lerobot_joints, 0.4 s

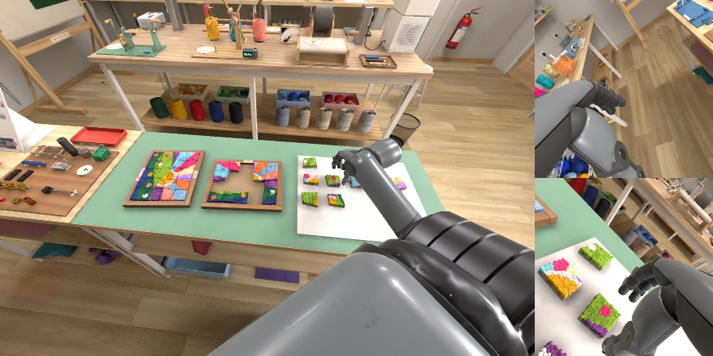R joints -26 32 21 120 29 -66 19, 395 -527 66, 1 1 -100, 91 -41 0, 62, tips 17 8 124, 27 85 125, 6 86 125, -13 40 66. L joints -13 107 14 123 68 -89 102, 483 477 309, 0 1 -100, -39 -92 0, 96, tips 17 13 122, 29 -106 123, 6 -107 125, -18 -107 121. Torso joints 682. Base. Head -31 50. Camera 115 -40 632, 54 -33 -77, -52 -85 0
{"right_j1.pos": -25.5, "right_j2.pos": 32.2, "right_j3.pos": 21.0, "right_j4.pos": 119.7, "right_j5.pos": 28.6, "right_j6.pos": -65.8, "right_j7.pos": 18.6, "right_grip.pos": 64, "right_thumb_x.pos": 16.8, "right_thumb_y.pos": 7.5, "right_thumb_z.pos": 123.7, "right_index_x.pos": 27.1, "right_index_y.pos": 85.4, "right_index_z.pos": 124.8, "right_middle_x.pos": 5.6, "right_middle_y.pos": 86.2, "right_middle_z.pos": 125.1, "right_ring_x.pos": -13.1, "right_ring_y.pos": 40.4, "right_ring_z.pos": 66.4, "left_j1.pos": -13.5, "left_j2.pos": 106.8, "left_j3.pos": 14.0, "left_j4.pos": 122.8, "left_j5.pos": 67.8, "left_j6.pos": -88.8, "left_j7.pos": 102.0, "left_grip.pos": 100, "left_thumb_x.pos": 16.9, "left_thumb_y.pos": 12.7, "left_thumb_z.pos": 121.9, "left_index_x.pos": 29.1, "left_index_y.pos": -106.1, "left_index_z.pos": 123.5, "left_middle_x.pos": 5.6, "left_middle_y.pos": -107.0, "left_middle_z.pos": 124.6, "left_ring_x.pos": -17.9, "left_ring_y.pos": -106.5, "left_ring_z.pos": 121.2, "t1.pos": 682.0, "forward.pos": 0.0, "left.pos": 0.0, "turn_left.pos": 0.0, "pan.pos": -31.3, "tilt.pos": 50.4}

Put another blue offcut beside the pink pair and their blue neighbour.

{"right_j1.pos": -27.4, "right_j2.pos": 30.2, "right_j3.pos": 26.5, "right_j4.pos": 115.4, "right_j5.pos": 25.7, "right_j6.pos": -65.1, "right_j7.pos": 22.4, "right_grip.pos": 65, "right_thumb_x.pos": 16.9, "right_thumb_y.pos": 6.9, "right_thumb_z.pos": 123.7, "right_index_x.pos": 27.4, "right_index_y.pos": 85.1, "right_index_z.pos": 124.8, "right_middle_x.pos": 5.6, "right_middle_y.pos": 86.4, "right_middle_z.pos": 125.1, "right_ring_x.pos": -13.2, "right_ring_y.pos": 40.4, "right_ring_z.pos": 66.4, "left_j1.pos": -13.5, "left_j2.pos": 106.8, "left_j3.pos": 13.9, "left_j4.pos": 122.8, "left_j5.pos": 67.8, "left_j6.pos": -88.7, "left_j7.pos": 102.1, "left_grip.pos": 100, "left_thumb_x.pos": 16.9, "left_thumb_y.pos": 12.7, "left_thumb_z.pos": 121.9, "left_index_x.pos": 29.1, "left_index_y.pos": -106.1, "left_index_z.pos": 123.5, "left_middle_x.pos": 5.6, "left_middle_y.pos": -107.0, "left_middle_z.pos": 124.6, "left_ring_x.pos": -18.0, "left_ring_y.pos": -107.0, "left_ring_z.pos": 121.0, "t1.pos": 682.0, "forward.pos": 0.0, "left.pos": 0.0, "turn_left.pos": 0.0, "pan.pos": -31.2, "tilt.pos": 50.4}
